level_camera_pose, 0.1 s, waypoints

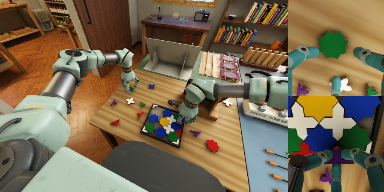R 214 552 320, 0 100 0, 79 0 61, 18, tips 0 -15 147, 16 10 147, -14 9 145. L -102 556 589, 0 100 0, 89 0 46, 67, tips 0 41 146, 36 -21 146, -36 -21 146. Base. Head 23 47. Camera 600, 0 74 68, 100 0 0
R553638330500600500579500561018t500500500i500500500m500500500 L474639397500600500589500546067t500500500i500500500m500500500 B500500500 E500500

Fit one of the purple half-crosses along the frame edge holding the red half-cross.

R553639331500600500579500561004t500509496i489492494m507496496 L472643403500600500588500548067 B500500501 E499500
